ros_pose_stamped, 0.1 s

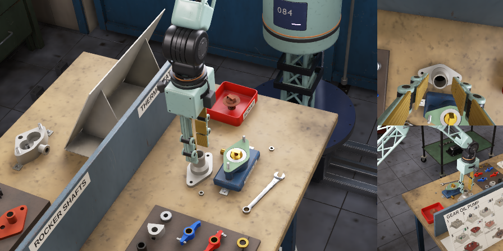R 916 16 96, 0 0 -100, -100 0 0, 55. Camera 1946 618 1296, -63 -38 -68, -44 89 -9
pose: {position: {x: 0.9159, y: 0.0164, z: 0.0959}, orientation: {x: 0.706, y: -0.708, z: -0.001, w: 0.001}}
gripper: {position: 0.0551}

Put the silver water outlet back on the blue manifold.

pose: {position: {x: 0.9156, y: 0.0165, z: 0.0722}, orientation: {x: 0.706, y: -0.708, z: 0.000, w: 0.000}}
